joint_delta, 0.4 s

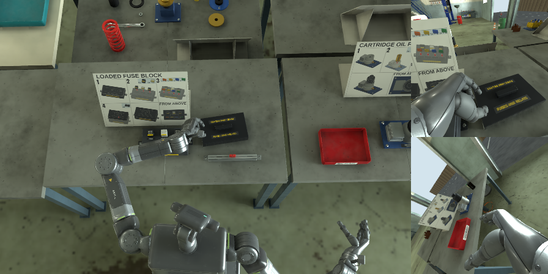R joints 144 146 -72 115 -94 77 -100, 175 -649 187, 95 20 -24, 12 -95 -30, 96, tips 15 -12 123, 21 106 124, 4 106 125, -13 107 122, -28 104 102. L joints 101 28 -82 102 56 -69 102, 574 -20 107, 11 -52 -85, -98 -20 0, 18, tips 15 -23 125, 15 -70 126, 6 -43 74, -10 -40 66, -22 -39 60. Torso joints 190. Base. Camera -64 -101 1783, 34 4 -94, 6 -100 -2

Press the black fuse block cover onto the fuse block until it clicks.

R499500502501501501501500r500500500 L508385488392483503522500t500500500i500500500m500500500r500500500 B500500500
